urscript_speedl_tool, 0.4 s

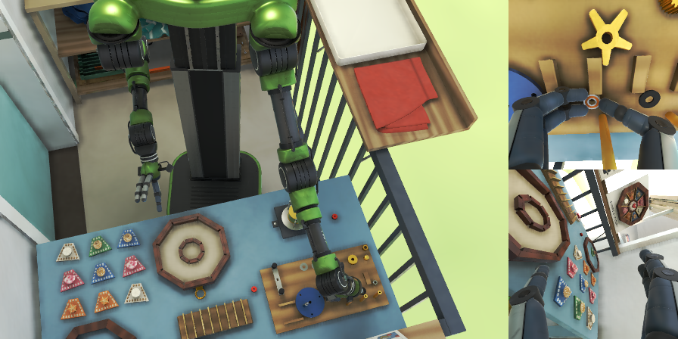R -304 1521 633, 6 15 -99, -26 -95 -16, 126, tips 0 -75 146, 12 74 147, -12 74 147. L 348 1666 358, 0 100 0, 99 0 12, 13, tips 0 16 129, 12 -15 130, -12 -13 130. Base. Camera 1674, 3 89 45, 100 -3 0

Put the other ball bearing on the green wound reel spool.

speedl(in_tool([0.000, 0.000, 0.001, 0.00, 0.00, 0.00]), a=5) # right
rq_move(0) # right
set_thumb([0.000, 0.000, 0.000]) # right
set_index([0.000, 0.000, 0.000]) # right
set_middle([0.000, 0.000, 0.000]) # right
speedl(in_tool([0.011, -0.005, -0.067, 0.00, 0.00, 0.01]), a=5) # left
rq_move(237) # left
set_thumb([0.000, 0.000, 0.000]) # left
set_index([0.000, 0.000, 0.000]) # left
set_middle([0.000, 0.000, 0.000]) # left
set_base([0.000, 0.000, 0.000])
